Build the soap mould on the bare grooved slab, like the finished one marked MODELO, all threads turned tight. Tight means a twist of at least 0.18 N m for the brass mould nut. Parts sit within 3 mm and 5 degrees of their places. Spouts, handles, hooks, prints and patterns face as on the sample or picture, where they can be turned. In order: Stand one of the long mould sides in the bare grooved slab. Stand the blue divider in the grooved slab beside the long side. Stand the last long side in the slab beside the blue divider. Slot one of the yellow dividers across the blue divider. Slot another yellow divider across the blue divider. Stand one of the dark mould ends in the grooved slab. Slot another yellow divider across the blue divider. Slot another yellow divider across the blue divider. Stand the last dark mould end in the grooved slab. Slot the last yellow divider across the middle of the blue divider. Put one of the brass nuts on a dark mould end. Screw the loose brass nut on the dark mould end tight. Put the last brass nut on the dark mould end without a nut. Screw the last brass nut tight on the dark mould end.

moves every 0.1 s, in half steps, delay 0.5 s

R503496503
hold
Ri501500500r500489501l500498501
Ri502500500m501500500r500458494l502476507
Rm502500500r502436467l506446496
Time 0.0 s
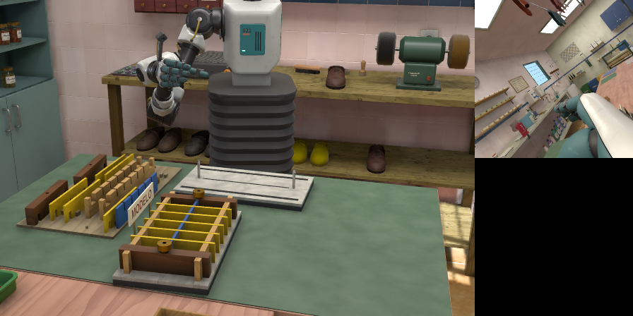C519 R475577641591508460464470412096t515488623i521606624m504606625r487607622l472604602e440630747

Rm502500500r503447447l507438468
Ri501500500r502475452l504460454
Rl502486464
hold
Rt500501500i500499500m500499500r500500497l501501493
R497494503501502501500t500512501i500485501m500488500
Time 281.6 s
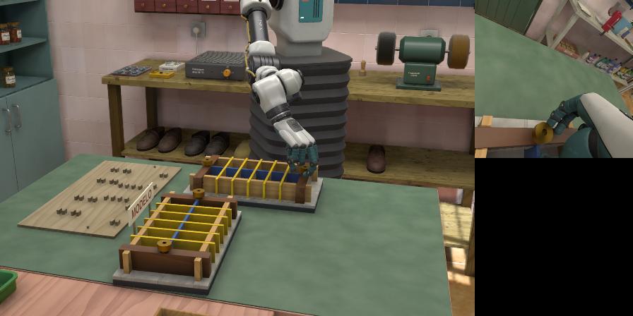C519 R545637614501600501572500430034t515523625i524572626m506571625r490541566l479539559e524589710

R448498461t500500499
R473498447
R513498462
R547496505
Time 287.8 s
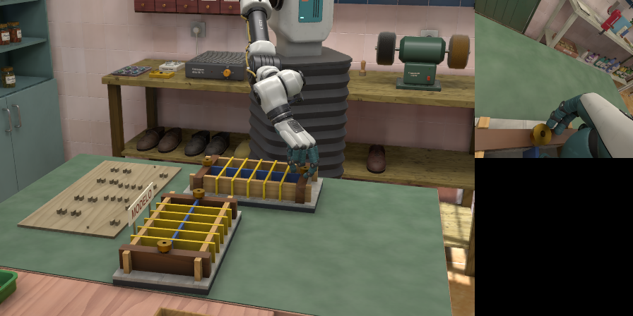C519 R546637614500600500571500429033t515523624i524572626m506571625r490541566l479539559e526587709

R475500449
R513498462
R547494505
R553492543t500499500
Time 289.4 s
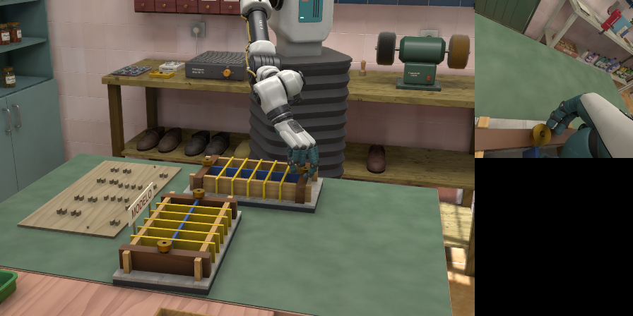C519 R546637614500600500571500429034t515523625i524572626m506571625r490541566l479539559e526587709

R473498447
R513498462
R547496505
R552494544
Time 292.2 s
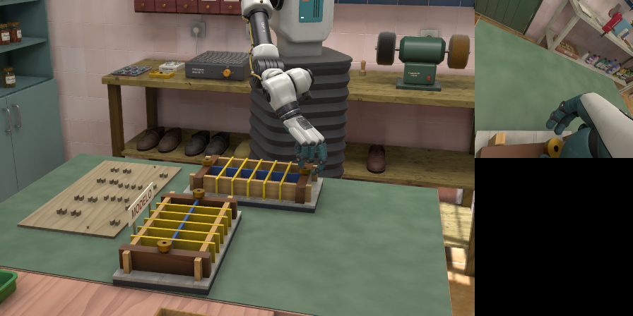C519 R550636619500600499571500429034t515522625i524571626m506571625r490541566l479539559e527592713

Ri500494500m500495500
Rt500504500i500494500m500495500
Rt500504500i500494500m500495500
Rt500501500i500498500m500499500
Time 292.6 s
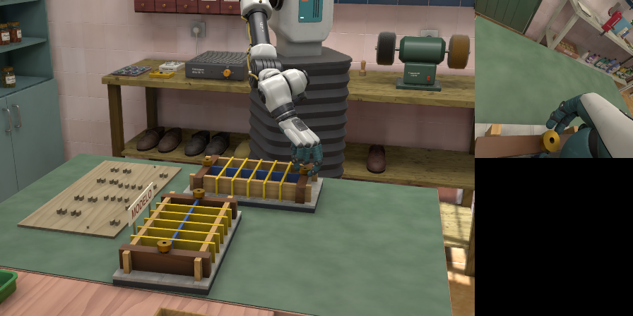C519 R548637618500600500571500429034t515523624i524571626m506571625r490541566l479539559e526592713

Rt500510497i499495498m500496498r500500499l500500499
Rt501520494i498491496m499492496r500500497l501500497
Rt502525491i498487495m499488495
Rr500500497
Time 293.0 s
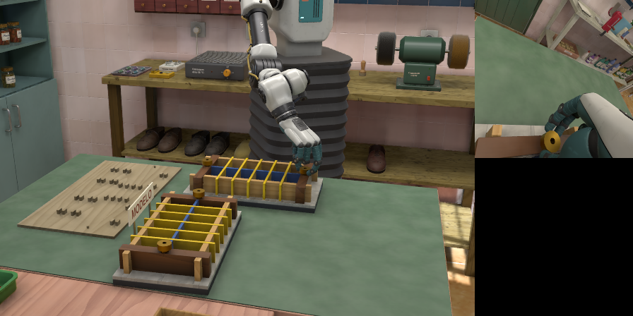C519 R548637618500600500571500429024t515527624i524565626m506566625r490541566l479539559e526592713

Rt502524491i498487496m500487495r500500497l501500497
hold
Rr500500497
R501496501500502500500r500500497l500500498
R501496501500512500500
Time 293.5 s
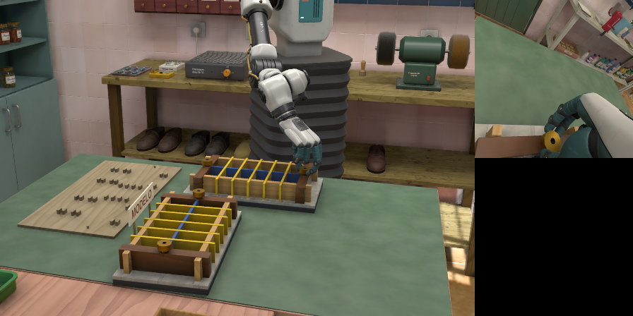C519 R548637618500600500571500429019t515530624i524563625m506565625r490541563l479539557e526592713

R501496501500524500500
R501496501500530500500r499501498l500501499
R501496501500530500500
R500496503499532501500
R500496503499532501500r500501499l500501499
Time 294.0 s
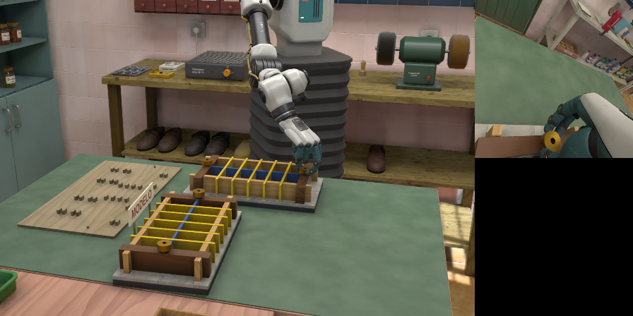C519 R548637618500600500571500429019t516530624i525563625m506565625r490540559l479539554e526592713

R500496503500532500500
R499496501500530500500
R499496501500532500500t503524492r500502499l500501499
R500496503501532501500
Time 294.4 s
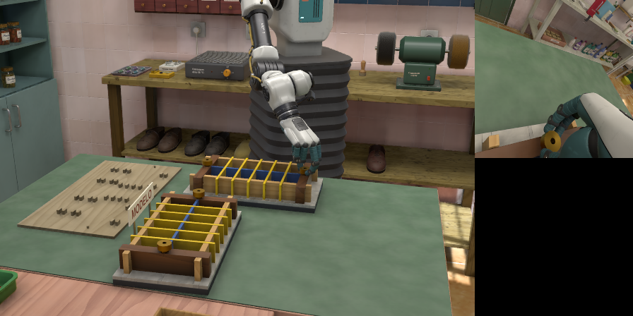C519 R548637618500600500556500417019t515530624i525562625m507565625r490541557l479540552e528595716

R500496503500532503500
R500496503499532501500
R499496501500532500500
R499496501500530500500
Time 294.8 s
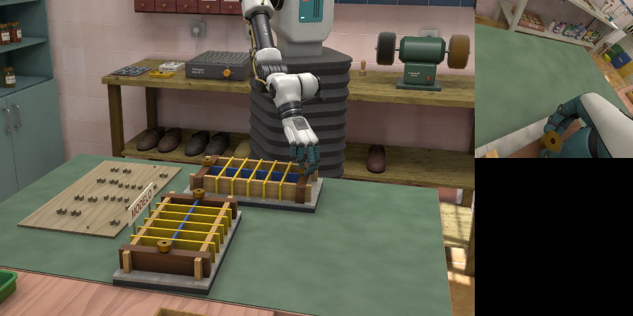C519 R548637618500600500536500407019t515530624i525562625m507565625r490542556l478541551e532597719

R499496501501532501500t505524491
R497496503500532503500
R497496503499532501500
R499496504500530500500t507525491m499486494
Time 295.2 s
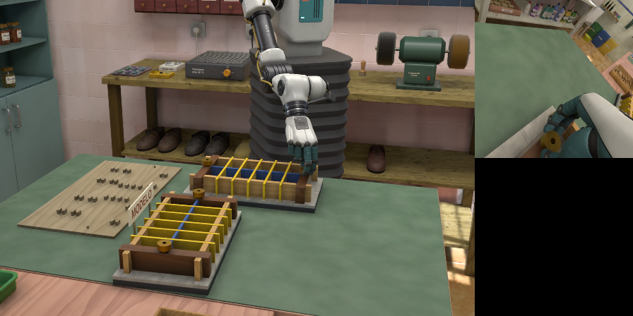C519 R548637618500600500514500401019t514530624i525562625m507565625r490543556l478542551e536597721

R497496503501524501500
R497496503501516501500
R497496503500512500500
R497496503500512500500t509525491i497489496
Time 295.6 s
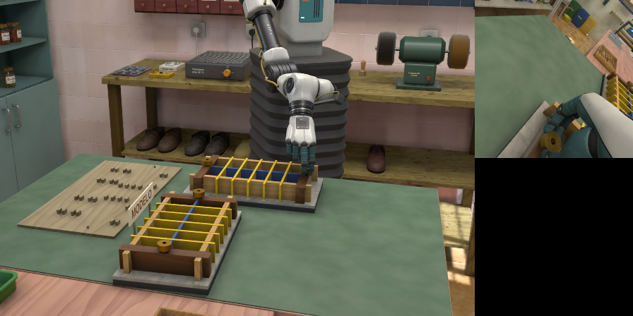C519 R548637618500600500491500400019t513529624i525561625m507566625r490543556l478542551e539597721

R496496504501512501500
R496496504501512501500
R496496504501512501500
R497496506500512500500
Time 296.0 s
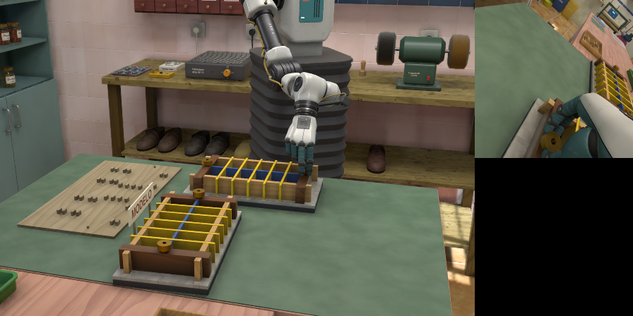C519 R549637618500600500475500403019t513530624i525561625m507566626r490543556l478542551e542595721

R497496506500512500500t510525491m498485493
R496496504501512501500
R497496503501512501500
R499496504501512501500
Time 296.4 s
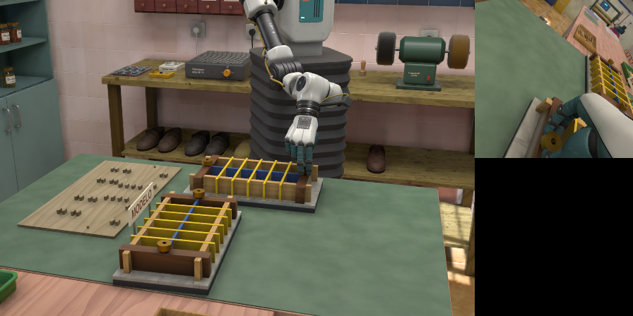C519 R549637618500600500468500405019t513529624i525561625m507566626r490543556l478542551e543595720

R499496504500520500500
R497496503500528500500t510525491i496487496m500487495
R500496503500498500500
hold
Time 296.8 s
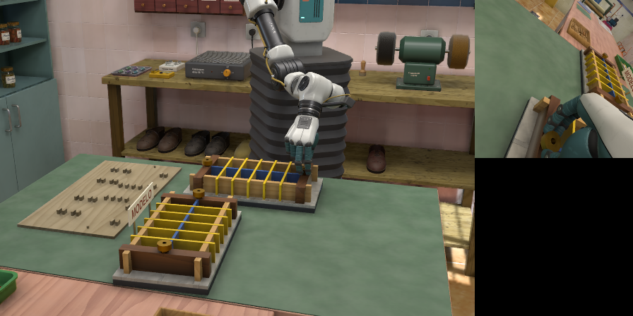C519 R548637618500600500461500408019t514530624i525561625m506565625r490543556l478542551e544594720

hold
hold
hold
R500496503500508500500
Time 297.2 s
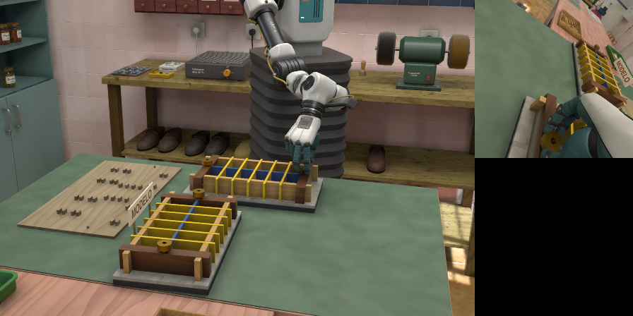C519 R549637618500600500449500414019t514530624i525561625m505565625r490543556l478542551e545592719

R500496503500514500500
R500496503500516500500
R500496503501516501500
R500496503501516501500
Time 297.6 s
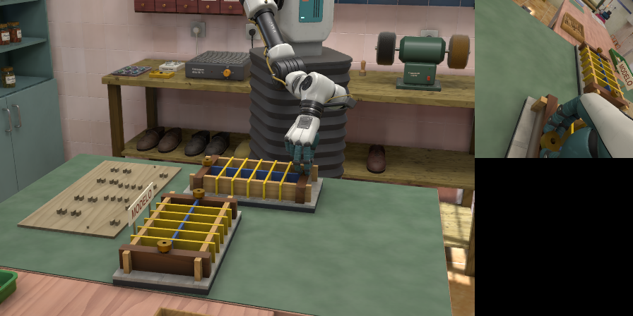C519 R548637618500600499455500411019t515529624i525562626m505565625r490543556l478542551e544593719

R500496503500500500500
Rt501520492i497488495m500485494
Rt497520493i497487495m500483494
hold
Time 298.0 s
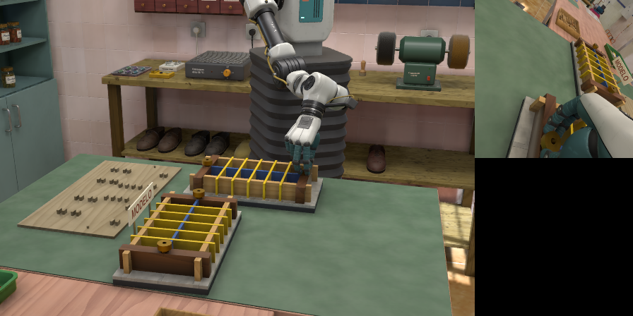C519 R549637618501600499449500414019t514529624i525562626m505565625r490543556l478542551e545592719

R500496506t495520493
R501496504500500500500
Rt494521492
hold
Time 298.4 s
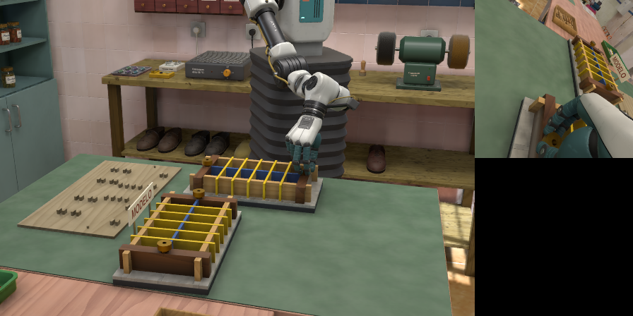C519 R549637617500600499447500415013t524534623i524560625m505565625r490543556l478542551e546592718

Rt493521492i498488496
hold
Rt495512496i499494497m501491496
Rt500501500i500500499m500499500
Rt500498500i500502500m500502500
Rt500496500i499504500m500504500
Rt498491500i500511500m500509499r500499502l500499501
Rt494488500i500513500m501510499r500498504l500499503
Rt494492501i500512500m502505500r500496505l501498506
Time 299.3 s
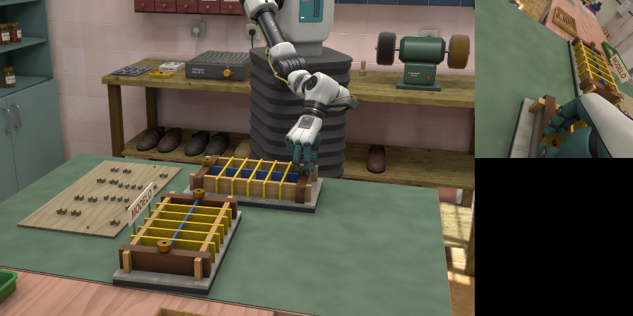C519 R549637617501600499447499415013t523533624i524559625m504564626r490543556l478542551e546591718

R501496501t494496500i500504500m502500500r500498506
Ri500499500r500500504l501500502
Rt498500500r500501503l500500502
Rr500500502
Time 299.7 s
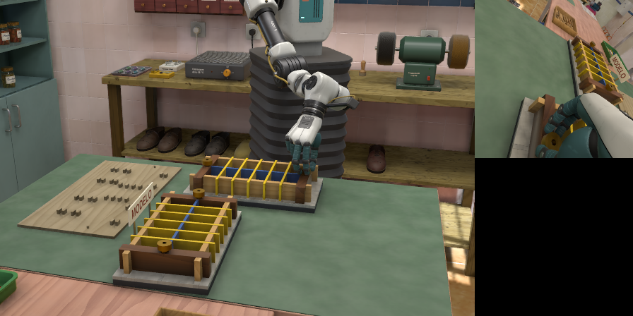C519 R549637617500600499447499415023t523529624i524565625m504569626r490543556l478541551e546591718

Rr500500502
Rr500500502l500500502
Rr500500502
hold
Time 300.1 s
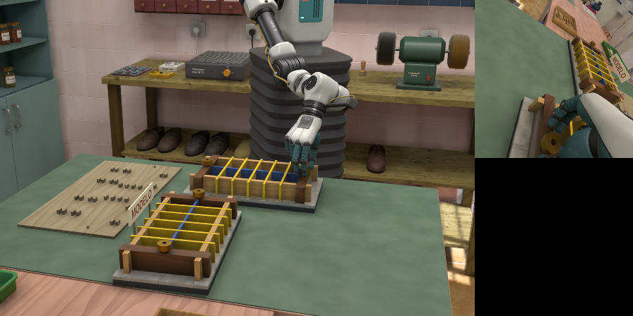C519 R549637617501600499447500415038t516521624i524574625m506574625r490540562l479540556e546591718

R501498501
hold
R501496501
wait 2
R501496504500494500500
R500496506500486500500
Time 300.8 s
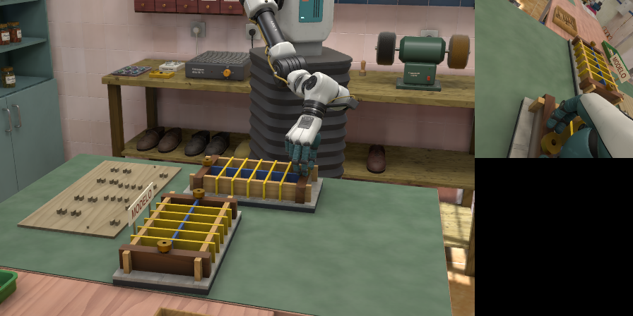C519 R549637617501600499447500415037t515521624i524573625m506573625r490540566l478540559e546591718

R497498506500476500500
R499498504499468501500
R500498503499464501500
R503496503500462500500
R500496503500462500500
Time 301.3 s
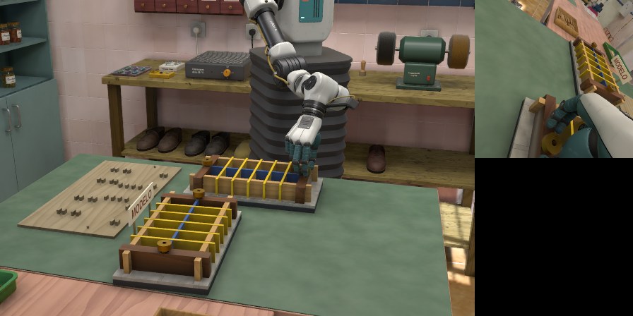C519 R549637617501600499450500414037t515521624i524573625m506573625r490540566l478540559e545591718

R500496503500462500500
R500496503500462500500
R500496503500462500500
R500496503500462500500
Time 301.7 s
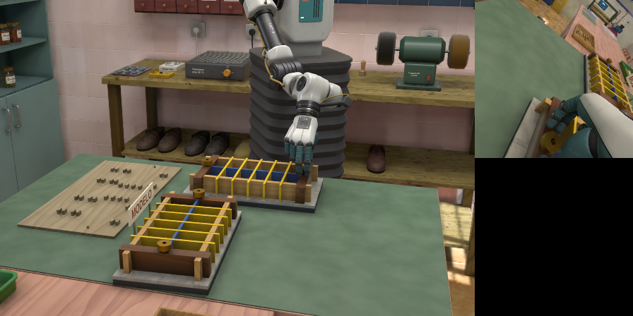C519 R548637618500600499471499404037t515521624i524573625m506573625r490540566l478540559e543595720

R501496504500462500500
R500496503500462500500
R500496503500462500500
R500494503499460501500
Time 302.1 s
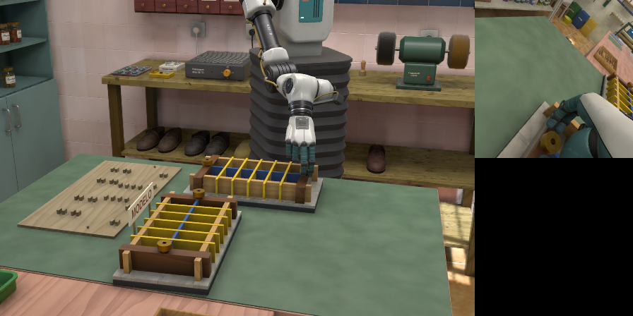C519 R548637618500600500498500400037t515521624i524573625m506573625r490540566l478540559e539597721

R500496503500462500500
R500496503500462500500
R500496503500462500500
R500496503500462500500
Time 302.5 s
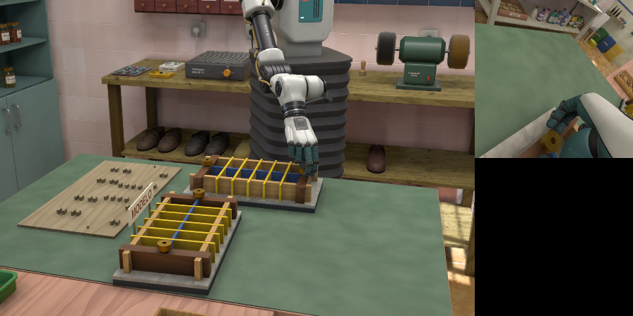C519 R548637618500600500526500403037t515521624i524573625m506573625r490540566l478540559e534597720

R500496503500466500500
R500496503500474500500
R500496503500482500500
R501496504
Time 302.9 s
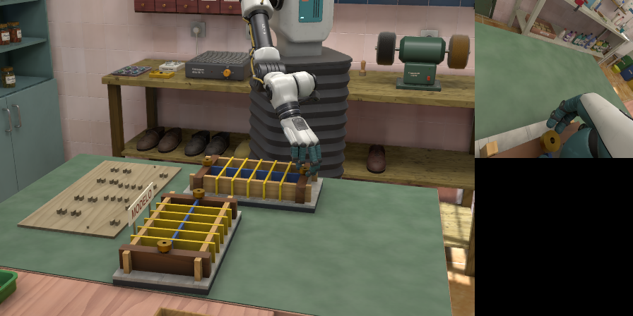C519 R548637618500600500552500414037t515521624i524573625m506573625r490540566l478540559e530596717

hold
hold
hold
Rt500505500i500495500m500495500
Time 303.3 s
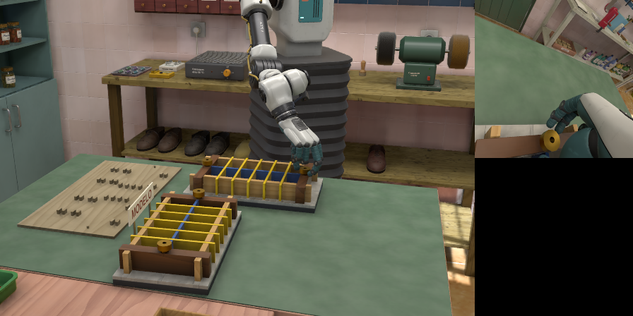C519 R548637618500600500569500428037t515521624i524573625m506573625r490540566l478540559e526593713

hold
Rt500505500i500495500m500495500
Rt500505500i500495500m500495500
Ri500495500m500495500
Rt499504500i500495500m500498500
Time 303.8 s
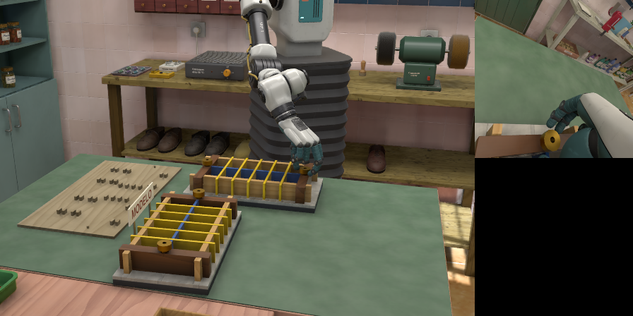C519 R548637618500600500571500429037t515521624i524573625m506573625r490540566l478540559e526592713

Rt499501500i500499500
Rt500510497i499495498m500495498r500500499l501500499
Rt502519494i498491497m500490496r500500497l501500498
Rt503525491i498487496m500487495
